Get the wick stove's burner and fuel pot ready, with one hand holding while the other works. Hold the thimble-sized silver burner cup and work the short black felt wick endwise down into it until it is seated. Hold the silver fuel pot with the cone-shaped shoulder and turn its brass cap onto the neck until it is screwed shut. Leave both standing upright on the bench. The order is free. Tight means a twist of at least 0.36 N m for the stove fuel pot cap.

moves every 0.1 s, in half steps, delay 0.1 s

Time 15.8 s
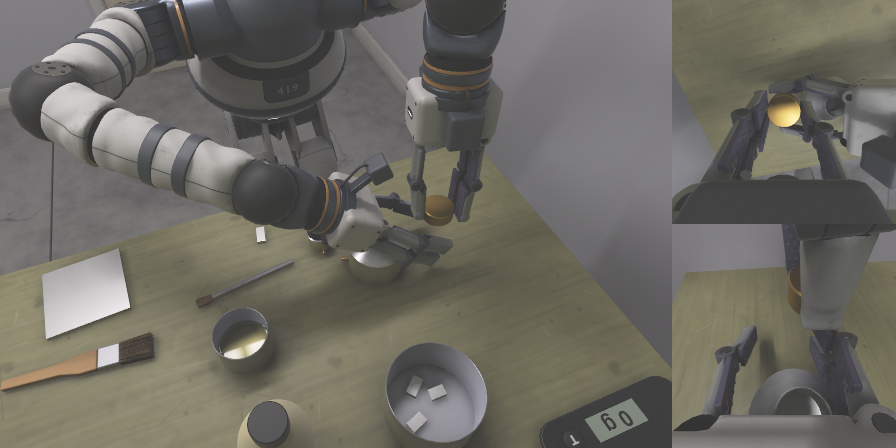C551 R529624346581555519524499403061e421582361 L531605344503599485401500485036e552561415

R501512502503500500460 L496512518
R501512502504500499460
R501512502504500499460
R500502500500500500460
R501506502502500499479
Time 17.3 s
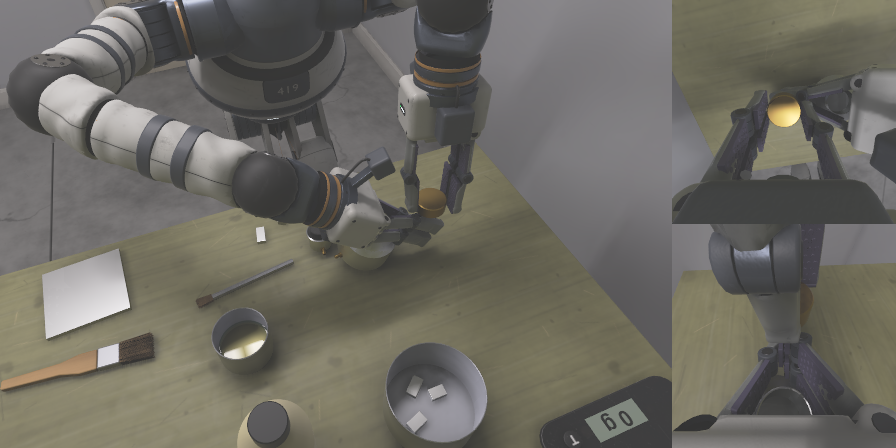C551 R529622345580557518524497403000e422579362 L530607346503599486401500483036e554560416

R500502500500500500540
R500502500502500499540
R500500500502500499540
R502500499499500498540
R502500499499500498540
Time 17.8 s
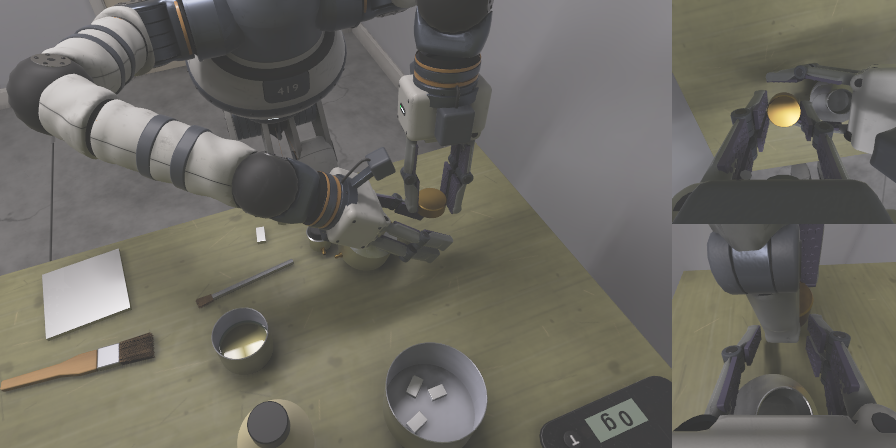C551 R529622345581557518523497403076e422579362 L530607346503599486401500483036e554560416

R500502500500500500524
hold
hold
R498500501502500499500
R492500503503500498500
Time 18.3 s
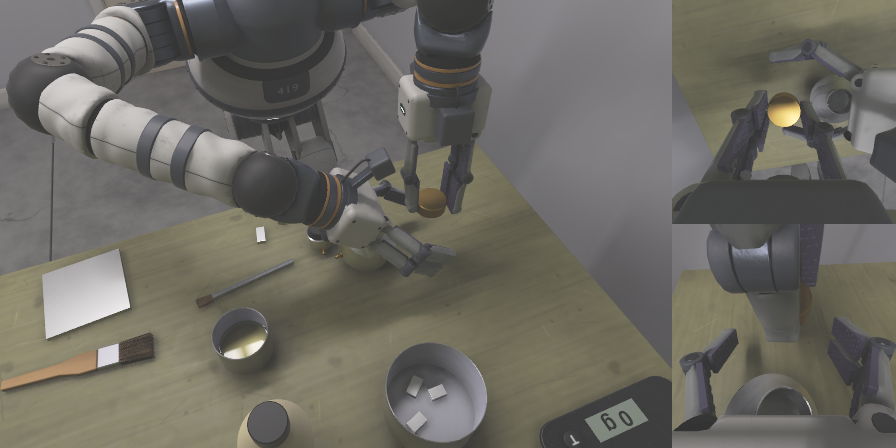C551 R529622345580557518523497403100e422579362 L530607346503599486401500483036e554560416

R488496504
R482490503
R480486503
R475486504
R481488505
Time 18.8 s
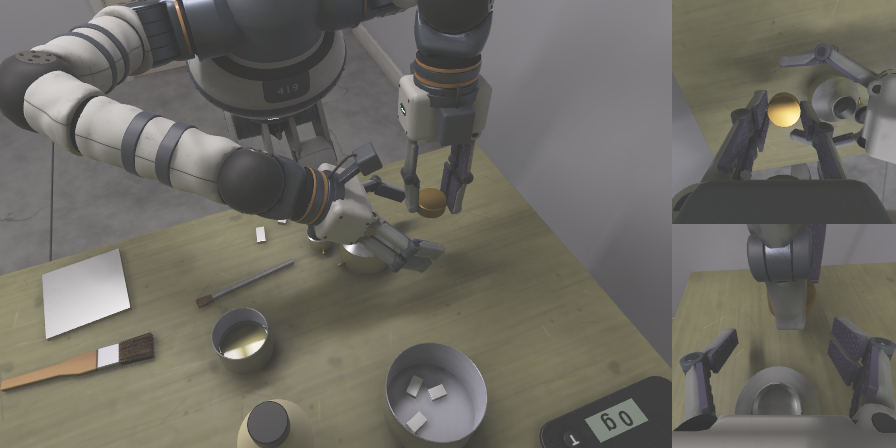C551 R525620346581556518523498403100e417578362 L530607346502599486401500483036e554560416

hold
R498500501
hold
hold
R482504496502506493500 L486498498
